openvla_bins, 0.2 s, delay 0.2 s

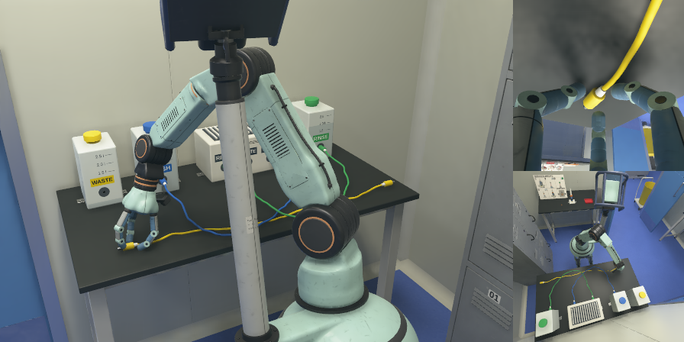R -327 188 1271, -25 96 12, 42 22 -88, 36, tips 0 -26 146, 21 13 146, -23 13 146. Base. Camera 1521, -1 -90 -43

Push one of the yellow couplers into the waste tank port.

128 128 128 128 128 128 48 128 130 127 126 127 127 129 128 128 128 128 128
